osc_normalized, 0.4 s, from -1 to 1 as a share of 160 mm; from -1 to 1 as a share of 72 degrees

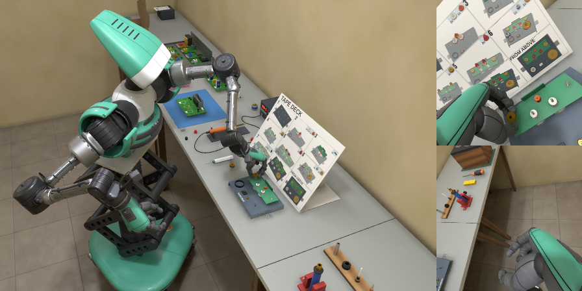R 362 -421 201, 32 73 -61, 54 -66 -52, 15, tips 15 26 124, 15 68 125, 7 44 74, -10 41 66, -22 39 59. L 547 37 56, 1 1 -100, -74 -67 -2, 14, tips 14 -31 124, 24 -60 125, 6 -62 125, -10 -43 56, -22 -42 51. Base. Camera 782 -1163 1096, -25 76 -60, 95 32 2

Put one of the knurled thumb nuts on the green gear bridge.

[0.000, 0.000, 0.000, 0.000, 0.000, 0.000, 0.68, 0.000, 0.000, 0.000, 0.000, 0.000, 0.000, 0.000, 0.000, 0.000, 0.000, 0.000, 0.000, 0.000, 0.000, 0.000, 0.001, -0.002, -0.027, 0.000, 0.000, 0.000, 0.99, 0.000, 0.000, 0.000, 0.000, 0.000, 0.000, 0.000, 0.000, 0.000, 0.000, 0.000, 0.000, 0.000, 0.000, 0.000, 0.000, 0.000, 0.000]
